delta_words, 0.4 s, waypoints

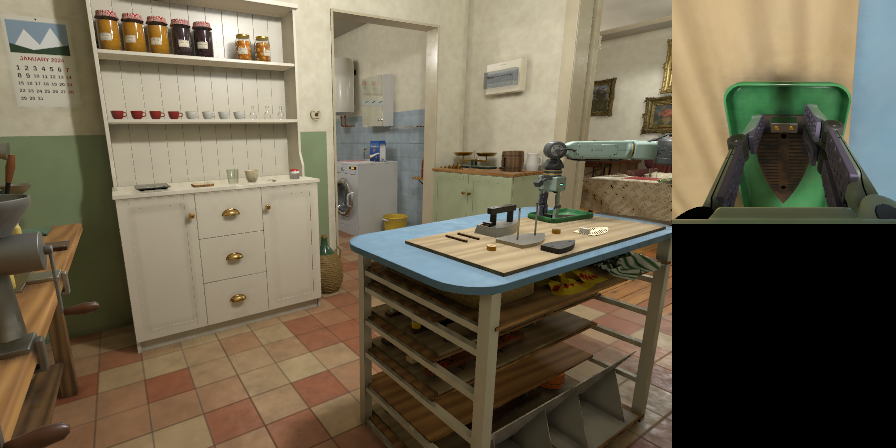R 828 311 1486, 0 100 0, -37 0 93, 46. Base. Camera 1129, -1 22 98, 100 3 0

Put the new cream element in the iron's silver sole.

R right 1 up 63 near 17 ccw 1 B500500500
